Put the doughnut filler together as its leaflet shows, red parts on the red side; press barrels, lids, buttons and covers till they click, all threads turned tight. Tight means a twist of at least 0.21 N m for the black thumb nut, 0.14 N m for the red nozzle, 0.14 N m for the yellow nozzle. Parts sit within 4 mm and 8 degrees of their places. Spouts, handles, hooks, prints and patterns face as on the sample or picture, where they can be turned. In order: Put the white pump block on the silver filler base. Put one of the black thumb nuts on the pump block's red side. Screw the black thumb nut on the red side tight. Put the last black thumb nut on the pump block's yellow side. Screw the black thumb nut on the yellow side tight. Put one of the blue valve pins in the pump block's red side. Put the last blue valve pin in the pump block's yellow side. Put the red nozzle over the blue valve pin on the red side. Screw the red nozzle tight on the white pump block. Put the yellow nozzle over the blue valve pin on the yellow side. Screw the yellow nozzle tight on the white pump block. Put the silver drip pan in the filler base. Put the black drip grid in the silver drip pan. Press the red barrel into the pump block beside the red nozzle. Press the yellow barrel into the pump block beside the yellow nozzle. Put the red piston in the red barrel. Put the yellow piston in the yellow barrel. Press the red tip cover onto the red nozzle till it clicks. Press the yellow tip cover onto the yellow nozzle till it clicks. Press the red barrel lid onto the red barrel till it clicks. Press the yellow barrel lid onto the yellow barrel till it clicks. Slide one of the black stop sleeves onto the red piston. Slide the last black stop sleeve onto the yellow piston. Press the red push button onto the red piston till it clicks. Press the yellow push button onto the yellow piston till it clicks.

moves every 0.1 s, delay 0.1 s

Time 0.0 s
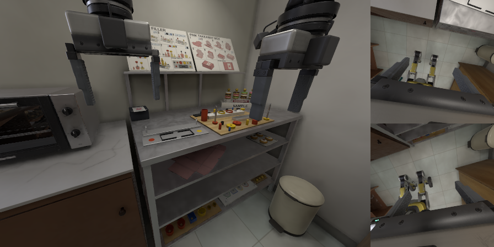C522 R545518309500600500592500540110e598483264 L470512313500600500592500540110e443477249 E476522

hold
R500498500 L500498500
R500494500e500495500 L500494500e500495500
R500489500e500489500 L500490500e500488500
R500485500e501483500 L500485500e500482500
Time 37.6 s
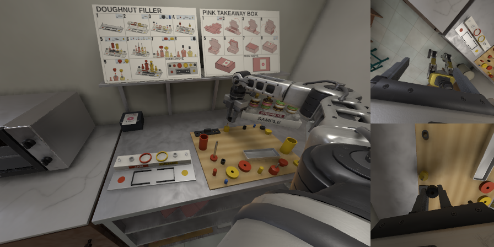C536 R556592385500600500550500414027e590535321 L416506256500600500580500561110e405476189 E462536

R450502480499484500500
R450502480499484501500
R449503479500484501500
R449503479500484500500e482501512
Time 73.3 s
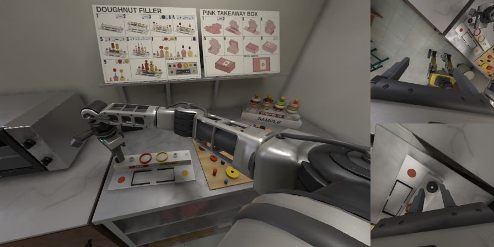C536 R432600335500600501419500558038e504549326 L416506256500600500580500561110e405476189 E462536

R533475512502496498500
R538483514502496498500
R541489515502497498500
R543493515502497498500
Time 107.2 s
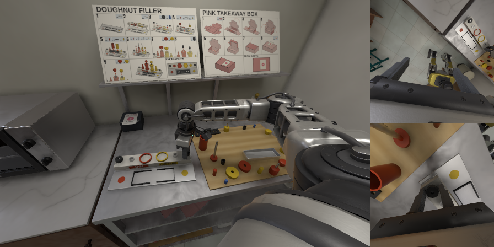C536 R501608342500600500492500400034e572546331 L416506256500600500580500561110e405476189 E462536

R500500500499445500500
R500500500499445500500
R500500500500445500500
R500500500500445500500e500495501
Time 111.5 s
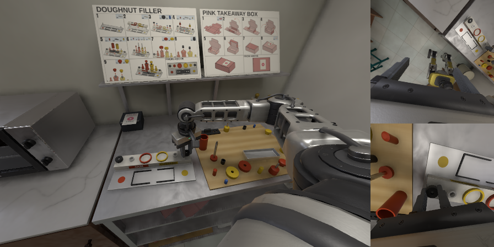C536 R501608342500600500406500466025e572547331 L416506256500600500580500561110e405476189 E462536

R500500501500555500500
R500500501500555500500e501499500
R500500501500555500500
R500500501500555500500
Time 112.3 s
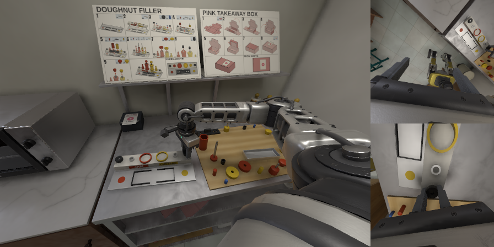C536 R501608342500600500462500592025e572549331 L416506256500600500580500561110e405476189 E462536

hold
hold
R500500499
hold
hold
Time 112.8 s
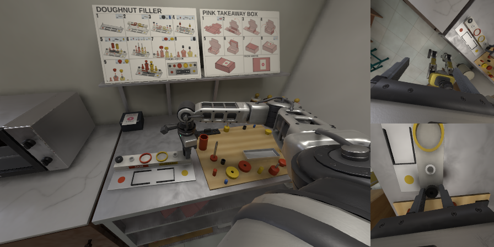C536 R501608342500600500470500595033e572549330 L416506256500600500580500561110e405476189 E462536

hold
R500500500500480500500
R500500500500460500500
R500500500500451500500
R500500500500447500500e501495501
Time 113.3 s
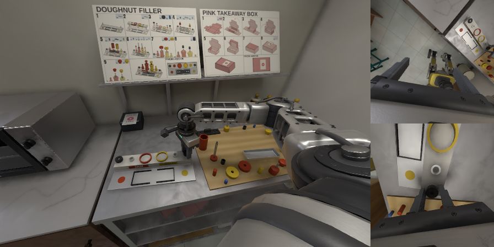C536 R501608342500600500436500577033e572549331 L416506256500600500580500561110e405476189 E462536

R500500500500446500500
R500500500500445500500
R500500500500445500500
R500500500500445500500
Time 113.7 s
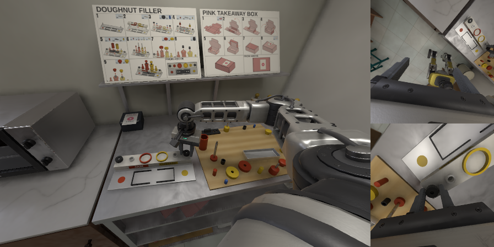C536 R501608342500600500400500506033e572547331 L416506256500600500580500561110e405476189 E462536

R500500500500445500500
R500500500500446500500
R500500500500446500500e501495501
R500500500500445500500
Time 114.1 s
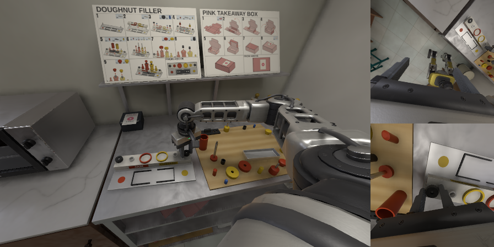C536 R501608342500600500428500431033e572546331 L416506256500600500580500561110e405476189 E462536

R500500500500445500500
R500500500500445500500
R500500500500445500500
R500500500500445500500
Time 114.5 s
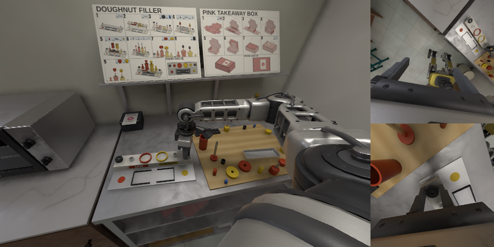C536 R501608342500600500503500400033e572545331 L416506256500600500580500561110e405476189 E462536

R500500500499446500500
R500500500499446500500
R500500500500445500500e500495501
R500500500500445500500
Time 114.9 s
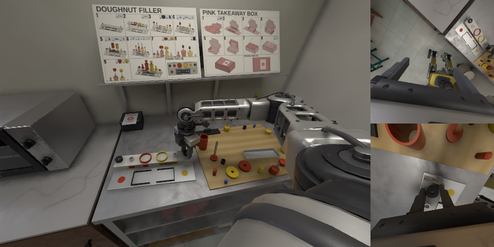C536 R501608342500600500575500434033e572544332 L416506256500600500580500561110e405476189 E462536

R500500500500445500500
R500500500500445500500
R500500500500445500500
R500500500500445500500
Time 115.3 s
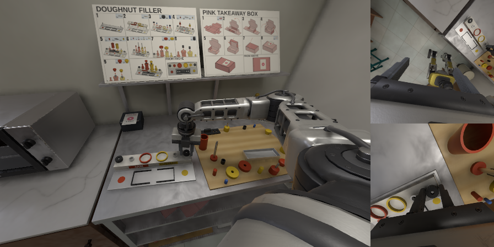C536 R501608342500600500599500511033e572544332 L416506256500600500580500561110e405476189 E462536

R500500500500446500500
R500500500500448500500
R500500500500458500500e500494501
R500500500500471500500
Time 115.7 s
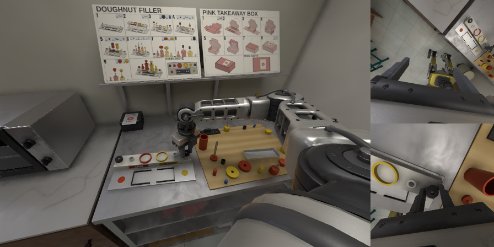C536 R501608342500600500562500578033e572543332 L416506256500600500580500561110e405476189 E462536

R500500500500485500500
R500500500500495500500
hold
R500500500500500500466
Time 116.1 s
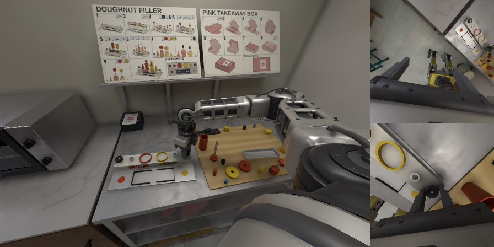C536 R501608342500600500546500589033e572542332 L416506256500600500580500561110e405476189 E462536

hold
hold
hold
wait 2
R500500500500519500500
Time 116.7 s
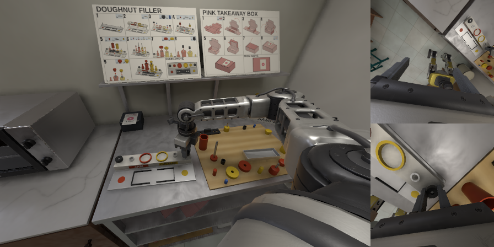C536 R501608342500600500545500589025e572542332 L416506256500600500580500561110e405476189 E462536

R500500500500539500500
R500500500500548500500
R500500500500551500500
R500500500500553500500
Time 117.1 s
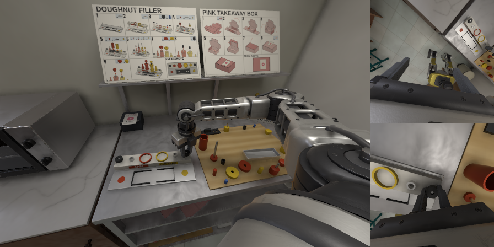C536 R501608342500600500591500542025e572543332 L416506256500600500580500561110e405476189 E462536

R500500500500554500500
R500500500500553500500
R500500500500553500500
R500500500500554500500
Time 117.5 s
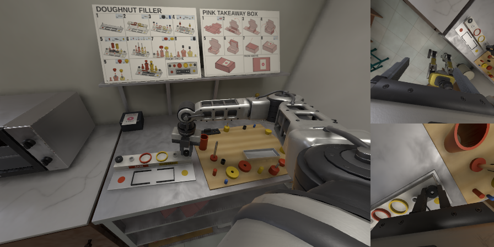C536 R501608342500600500593500463025e572544331 L416506256500600500580500561110e405476189 E462536

R500500500500554500500e500500500
R500500500500553500500
R500500500500553500500
R500500500500553500500
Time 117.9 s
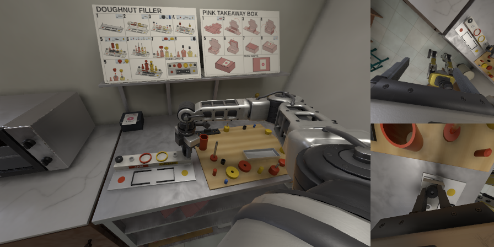C536 R501608342500600500538500407025e572545331 L416506256500600500580500561110e405476189 E462536

R500500500500553500500
R500500500500553500500
R500500500500554500500e500500500
R500500501500554500500
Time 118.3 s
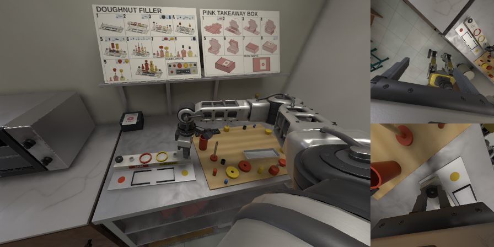C536 R501608342500600500459500409025e572546331 L416506256500600500580500561110e405476189 E462536

R500500501500553500500
R500500501500553500500
R500500501500552500500
R500500501500542500500
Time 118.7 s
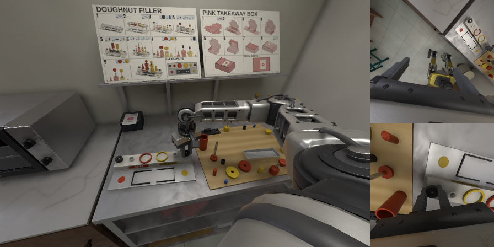C536 R501608342500600500407500463025e572547331 L416506256500600500580500561110e405476189 E462536

R500500501500530500500
R500500501500518500500
hold
hold
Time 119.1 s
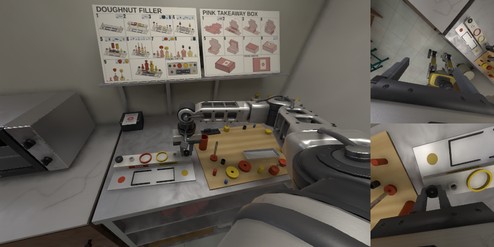C536 R501608342500600500401500488025e572548331 L416506256500600500580500561110e405476189 E462536

R500500500500503500512
hold
hold
hold
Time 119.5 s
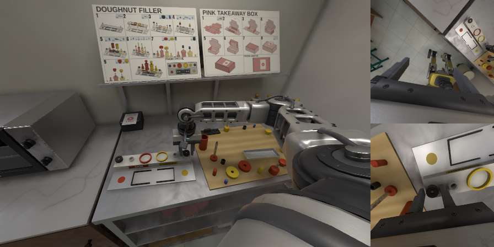C536 R501608342500600500400500491037e572548331 L416506256500600500580500561110e405476189 E462536

hold
hold
R501490499499501500500e501493501
R505480496499502500500
R517480488497504500500
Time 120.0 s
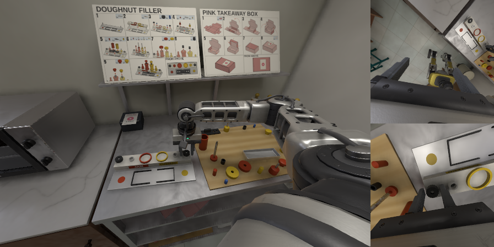C536 R501605341500600499400500492037e573545331 L416506256500600500580500561110e405476189 E462536

R529486479495505499500
R535493474494506500500
R536499473494507500496
R538503472494507500500
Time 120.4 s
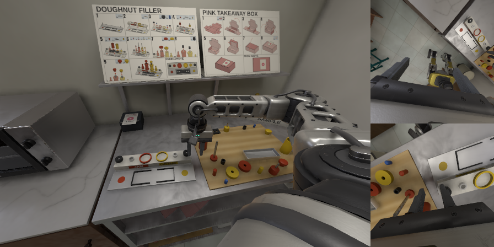C536 R514600332499600492400499500037e587540323 L416506256500600500580500561110e405476189 E462536

R539506471494506500497
R540507470493506500500
R539509471493506500497
R531513477495505500500
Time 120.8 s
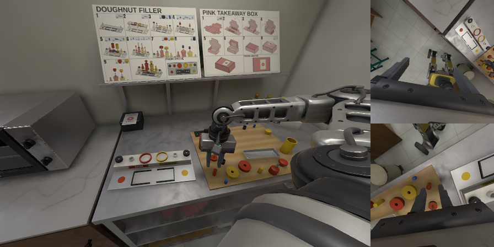C536 R531603319498599483401500510027e602531309 L416506256500600500580500561110e405476189 E462536

R521515484497504500500
R511512492
R504507498
hold
